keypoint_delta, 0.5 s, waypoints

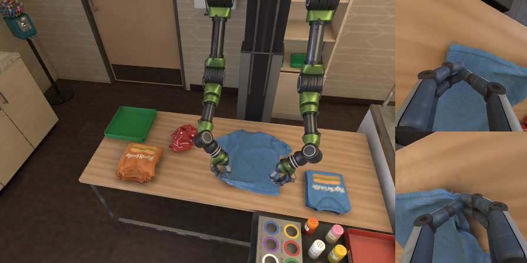R 59 1138 755, 11 98 -17, -91 16 38, 0, tips 0 -4 141, 12 6 144, -12 7 144. L 317 1132 699, -26 96 -9, -96 -26 2, 0, tips 0 3 143, 12 -4 145, -12 -4 146. Base. Camera 1190, -4 73 68, 100 6 0

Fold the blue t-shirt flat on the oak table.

R501516502496500501496500500t500521487i500483491m500482491 L500498501492499499515504499t500512502i500490501m500490501 B500500500
